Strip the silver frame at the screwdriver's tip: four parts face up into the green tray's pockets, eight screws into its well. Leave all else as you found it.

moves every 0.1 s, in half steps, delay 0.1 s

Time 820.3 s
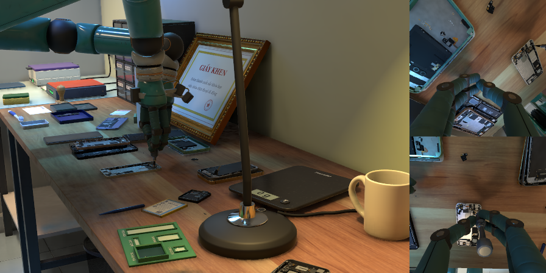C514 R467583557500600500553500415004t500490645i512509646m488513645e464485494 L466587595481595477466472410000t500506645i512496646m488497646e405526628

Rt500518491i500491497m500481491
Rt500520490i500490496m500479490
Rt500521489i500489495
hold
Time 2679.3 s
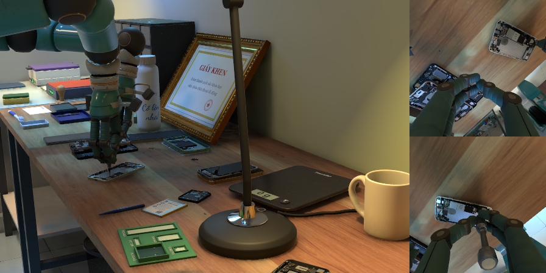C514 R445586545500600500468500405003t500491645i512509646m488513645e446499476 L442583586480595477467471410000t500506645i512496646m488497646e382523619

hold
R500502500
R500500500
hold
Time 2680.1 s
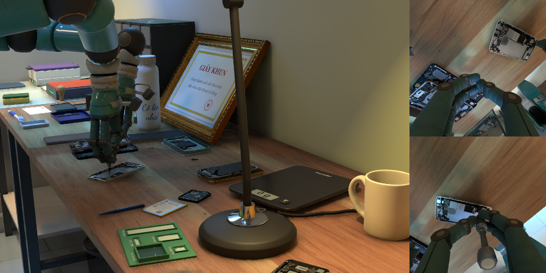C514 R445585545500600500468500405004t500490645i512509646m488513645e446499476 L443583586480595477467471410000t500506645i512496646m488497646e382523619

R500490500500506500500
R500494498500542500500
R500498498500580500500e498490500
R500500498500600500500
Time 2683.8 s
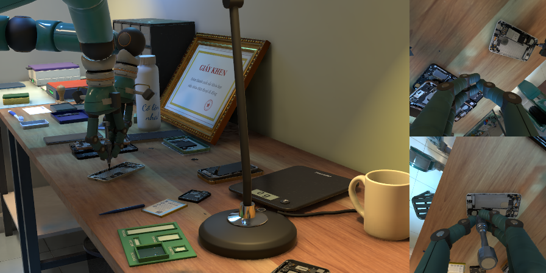C514 R443584545500600500559500581004t500490645i512509646m488513645e442487480 L442583586480595477467471410000t500506645i512496646m488497646e382523619

R503500504502608500500t500520490i500490496m500479490e490480514
R503500504502608500500t500521489i500489495m500478489
R501498504502606500500
R502498502500606500500e490482514
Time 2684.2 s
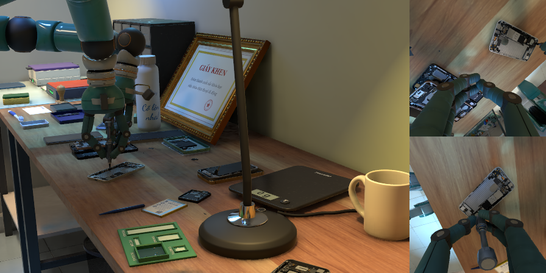C514 R443583546500600500600500505003t500491645i512509646m488513645e440483483 L443583586480595477467471410000t500506645i512496646m488497646e382523619

R502500502500606500500
R504500501502606500500e486478516
R504500499502606500500
R502500500502600500500
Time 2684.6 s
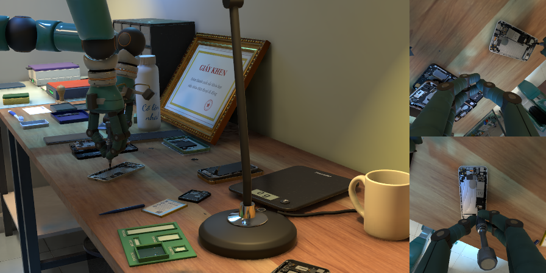C514 R444583546500600500574500433003t500491645i512509646m488513645e438479487 L442583586480595477467471410000t500506645i512496646m488497646e382523619

R500504500500564500500
R498510498
R500512498t500518491i500491497m500479491
R500510498500500500500t500514493i500495498m500483492
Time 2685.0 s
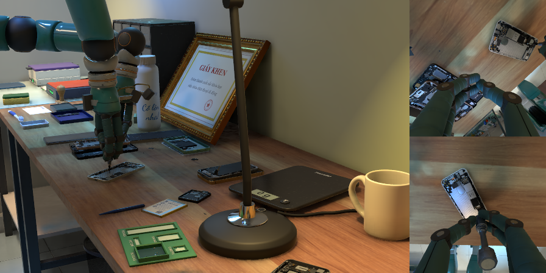C514 R444585545500600499553500415003t500491645i512509646m488513645e437478488 L443583586480595477467471410000t500506645i512496646m488497646e382523619

R500506500
R500504500e497498507
R500504500
R500506500t500515492i500494497m500482492
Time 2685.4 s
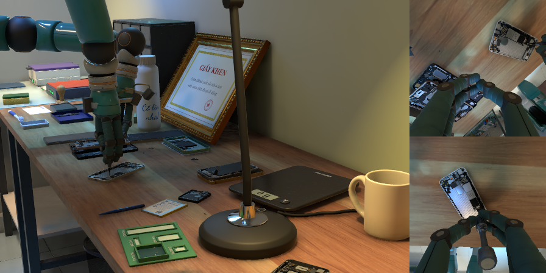C514 R444586545500600500552500415004t500490645i512509646m488513645e437478489 L442583586480595477467471410000t500506645i512496646m488497646e382523619

Rt500517491i500492496m500480491
Rt500520490i500490496m500479490
Rt500520489i500489496m500478490
hold
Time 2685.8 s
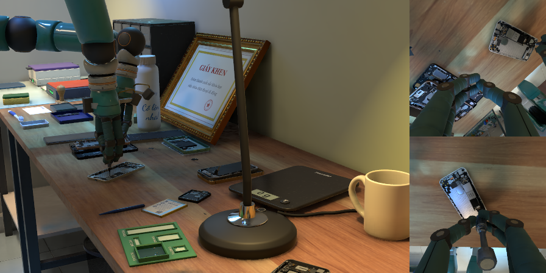C514 R444586545500600500552499415003t500491645i512509646m488513645e437478489 L442583586480595477467471410000t500506645i512496646m488497646e382523619

Ri500490496
hold
hold
hold
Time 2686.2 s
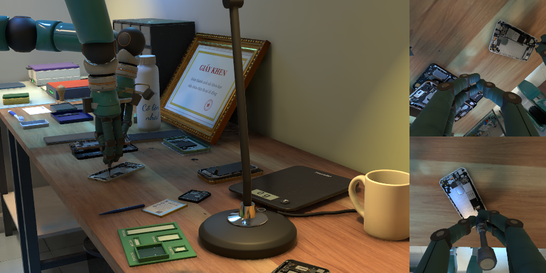C514 R444586545500600500552499415003t500491645i512509646m488513645e437478489 L442583586480595477467471410000t500506645i512496646m488497646e382523619

hold
hold
hold
hold
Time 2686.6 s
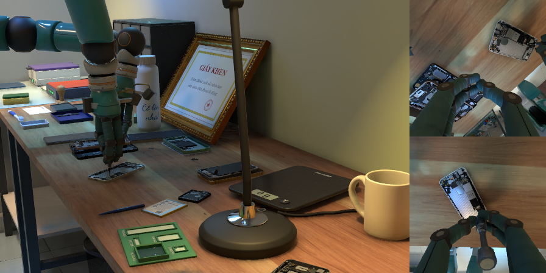C514 R444586545500600500552499415003t500491645i512509646m488513645e437478489 L442583586480595477467471410000t500506645i512496646m488497646e382523619

hold
hold
R500500500
R500496500
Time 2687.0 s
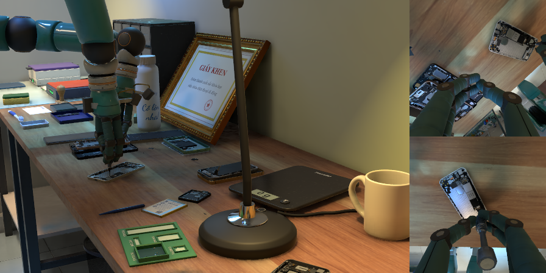C514 R444586545500600499552499415003t500491645i512509646m488513645e437478489 L442583586480595477467471410000t500506645i512496646m488497646e382523619

R500494500
Rt500515493i500494498m500482492
R500500500t500514494i500495498m500483493
R500504500
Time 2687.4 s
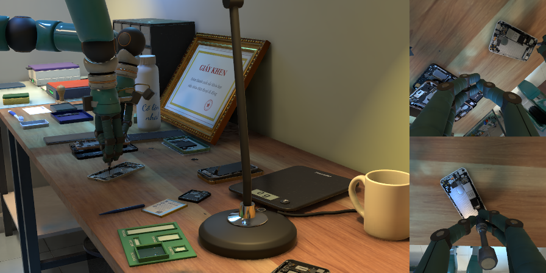C514 R444585545500600500552500415004t500490645i512509646m488513645e437478489 L442583586480595477467471410000t500506645i512496646m488497646e382523619

R500506500
hold
R500504500
hold
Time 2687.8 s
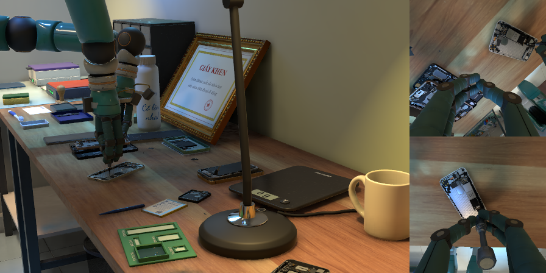C514 R444586545500600500552500415004t500490645i512509646m488513645e437478489 L442583586480595477467471410000t500506645i512496646m488497646e382523619

Rt500516492i500494497m500482492
R500504498t500518491i500492497m500480491
Rt500520489i500490496m500479490
Rt500521489m500478490
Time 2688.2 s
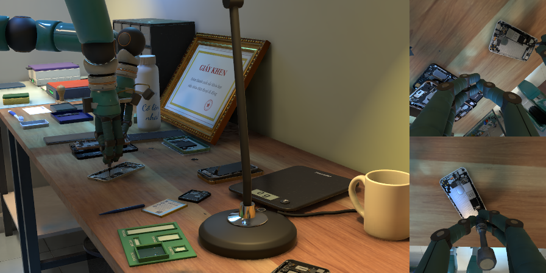C514 R444586545500600500552500415003t500491645i512509646m488513645e437478489 L442583586480595477467471410000t500506645i512496646m488497646e382523619

hold
R500504500i500489495
hold
hold
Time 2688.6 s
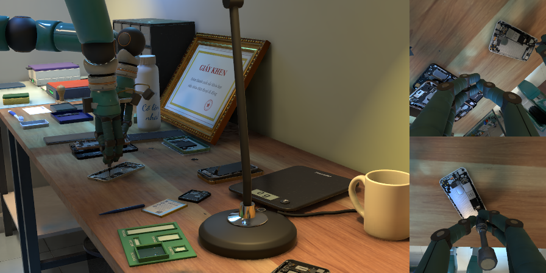C514 R444586545500600500552500415003t500491645i512509646m488513645e437478489 L442583586480595477467471410000t500506645i512496646m488497646e382523619

hold
hold
hold
hold
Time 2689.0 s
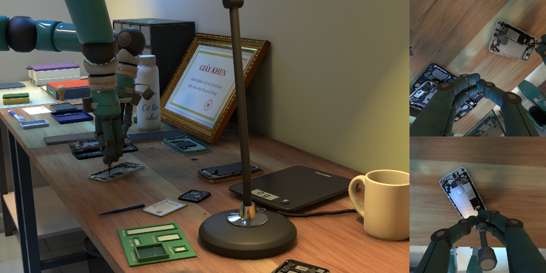C514 R444586545500600500552500415003t500491645i512509646m488513645e437478489 L442583586480595477467471410000t500506645i512496646m488497646e382523619

hold
R500504500500496500500
R498504500500472500500
R498504500500442500500
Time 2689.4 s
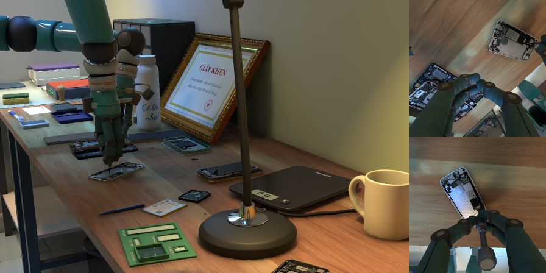C514 R443586546500600500559500419003t500491645i512509646m488513645e437479489 L442583586480595477467471410000t500506645i512496646m488497646e382523619

R498504498498418500500e512518486
R496504499498404500500
R496504499498400500500e512520486
R498506498500398500500e510518488
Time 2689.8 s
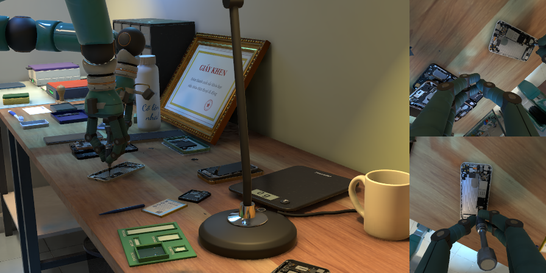C514 R443586546500600500593500463003t500491645i512509646m488513645e439482486 L442583586480595477467471410000t500506645i512496646m488497646e382523619

R497506496498396500500
R497504494498396500500
R497502496498398500500e508514487
R499502496500406500500
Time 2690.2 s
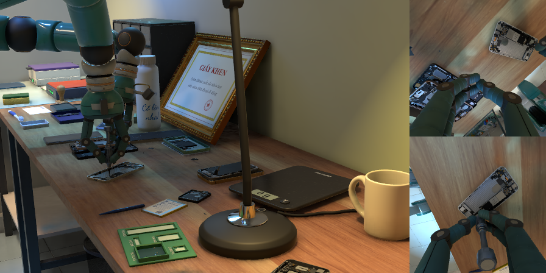C514 R442586545500600500589500546003t500491645i512509646m488513645e441486483 L443583586480595477467471410000t500506645i512496646m488497646e382523619

R499502496500440500500
hold
hold
hold
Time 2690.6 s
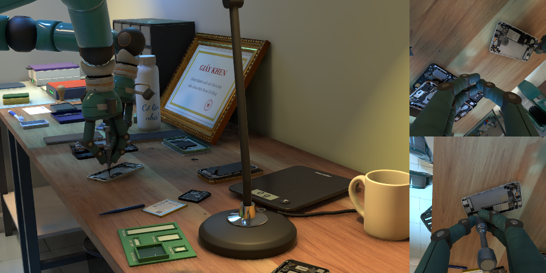C514 R442586545500600500574500567003t500491645i512509646m488513645e442487481 L442583586480595477467471410000t500506645i512496646m488497646e382523619

hold
hold
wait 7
R500498502
R500494502
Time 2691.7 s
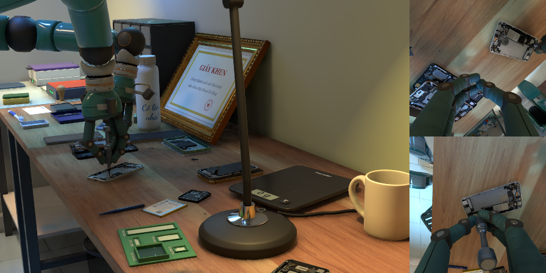C514 R442586544500600500574500567003t500491645i512509646m488513645e442487481 L442583586480595477467471410000t500506645i512496646m488497646e382523619

R500494500t500518491i500492497m500479491
R500496500t500514493i500495498m500482492
R498498498
hold
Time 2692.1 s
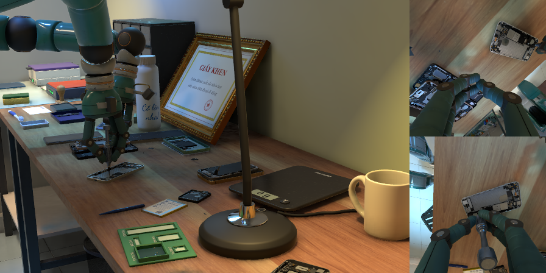C514 R442585544500600500574500567004t500490645i512509646m488513646e442487481 L443583586480595477467471410000t500506645i512496646m488497646e382523619

R500502498
hold
R500504500
R500504500
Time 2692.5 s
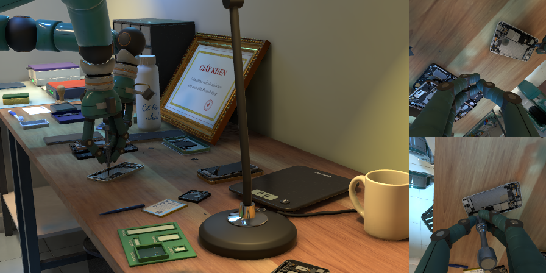C514 R442586544500600500574500567004t500490645i512509646m488513646e442487481 L443583586480595477467471410000t500506645i512496646m488497646e382523619

R498504500
R500506500t500516492i500493497m500481491
R500506500t500519490i500491496m500479490
Rt500521489i500489495m500478489
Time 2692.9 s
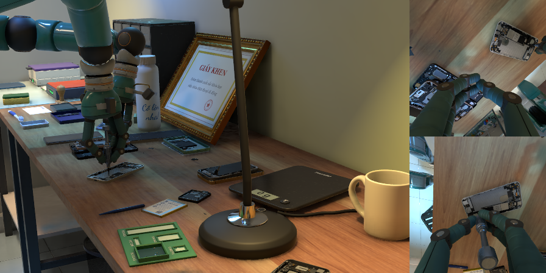C514 R442586544500600500574500567003t500491645i512509646m488513645e442487481 L442583586480595477467471410000t500506645i512496646m488497646e382523619

Ri500490496
hold
hold
hold
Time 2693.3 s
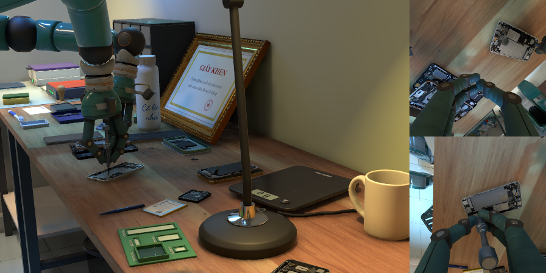C514 R442586544500600500574500567003t500491645i512509646m488513645e442487481 L442583586480595477467471410000t500506645i512496646m488497646e382523619

hold
hold
hold
hold
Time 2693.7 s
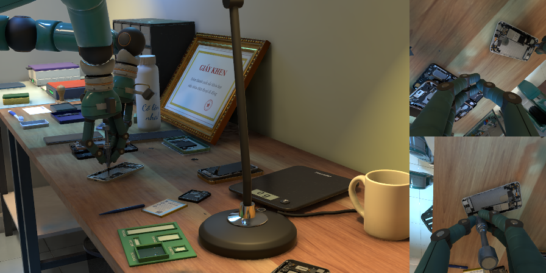C514 R442586544500600500574500567003t500491645i512509646m488513645e442487481 L442583586480595477467471410000t500506645i512496646m488497646e382523619

hold
hold
hold
R500504498
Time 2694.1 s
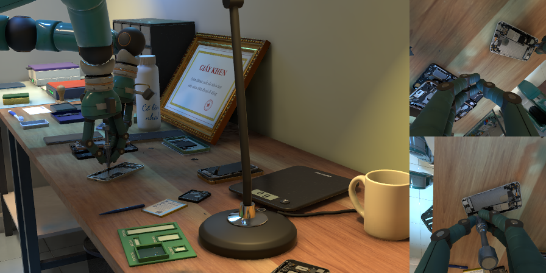C514 R442586544500600500574500567003t500491645i512509646m488513645e442487481 L442583586480595477467471410000t500506645i512496646m488497646e382523619

R500500498
R500496498
R500494500
R500496500t500515493i500494498m500482492
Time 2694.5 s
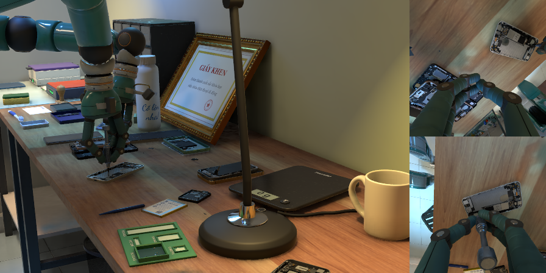C514 R442585544500600500574500567003t500491645i512509646m488513645e442487481 L443583586480595477467471410000t500506645i512496646m488497646e382523619

R500500500t500514493i500495498
R500504500
R500504500m500483493
R500504500
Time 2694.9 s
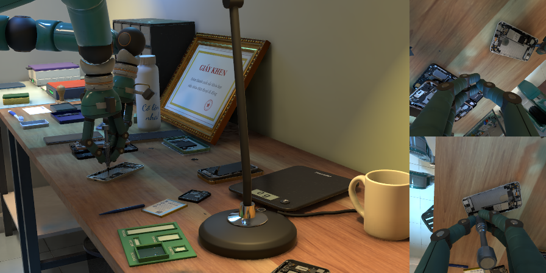C514 R442586544500600500574500567004t500490645i512509646m488513645e442487481 L443583586480595477467471410000t500506645i512496646m488497646e382523619

R500504500
R500504500
Rt500517492i500493497m500481491
Rt500519490i500491496m500479490
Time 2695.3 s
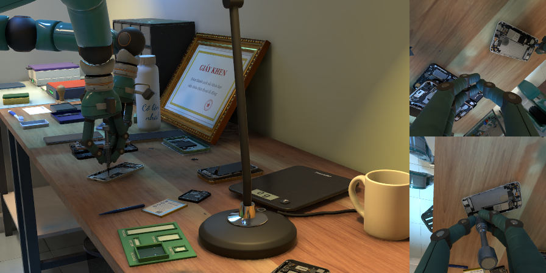C514 R442586544500600500574500567004t500490645i512509646m488513645e442487481 L442583586480595477467471410000t500506645i512496646m488497646e382523619

Rt500521489i500490496m500478490
hold
hold
hold
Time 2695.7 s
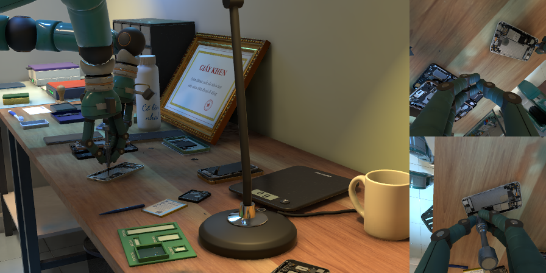C514 R442586544500600500574500567003t500491645i512509646m488513645e442487481 L442583586480595477467471410000t500506645i512496646m488497646e382523619

hold
hold
hold
hold
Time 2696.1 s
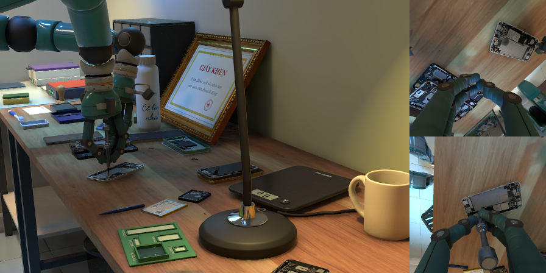C514 R442586544500600500574500567003t500491645i512509646m488513645e442487481 L442583586480595477467471410000t500506645i512496646m488497646e382523619

hold
hold
hold
hold
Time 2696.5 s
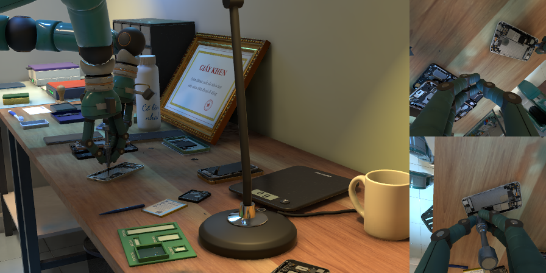C514 R442586544500600500574500567003t500491645i512509646m488513645e442487481 L442583586480595477467471410000t500506645i512496646m488497646e382523619

R498500500e497494505
R498496500
Rt500518491i500492497m500479491
R502496500t500514493i500495498m500482492
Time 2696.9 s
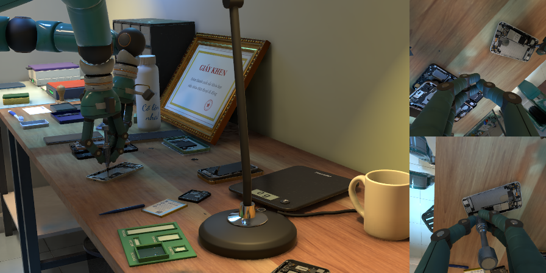C514 R442585544500600500574500567003t500491645i512509646m488513646e442486481 L443583586480595477467471410000t500506645i512496646m488497646e382523619

R500500498
R500502498
R500504500
R502504500
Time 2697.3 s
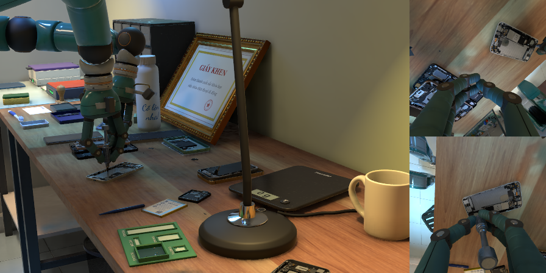C514 R442586544500600500574500567004t500490645i512509646m488513646e442486481 L443583586480595477467471410000t500506645i512496646m488497646e382523619

R500504500
R500506500
Rt500516492i500493497m500481491
Rt500519490i500491496m500479490
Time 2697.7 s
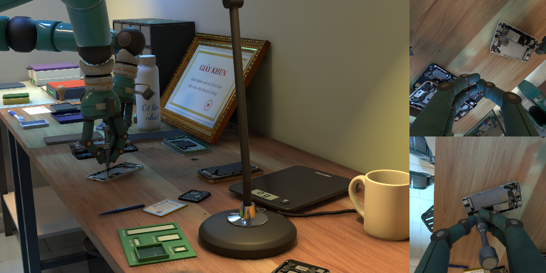C514 R442586544500600500574500567004t500490645i512509646m488513645e442487481 L442583586480595477467471410000t500506645i512496646m488497646e382523619

Rt500521489i500489495m500478489
hold
Ri500490496
hold
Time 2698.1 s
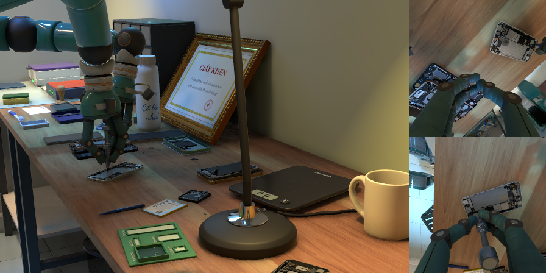C514 R442586544500600500574500567003t500491645i512509646m488513645e442487481 L442583586480595477467471410000t500506645i512496646m488497646e382523619

hold
hold
hold
hold
hold
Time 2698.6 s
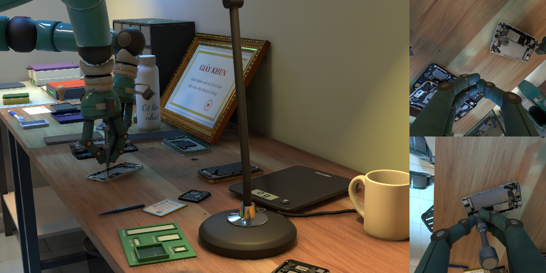C514 R442586544500600500574500567003t500491645i512509646m488513645e442487481 L442583586480595477467471410000t500506645i512496646m488497646e382523619

hold
hold
hold
R500500500
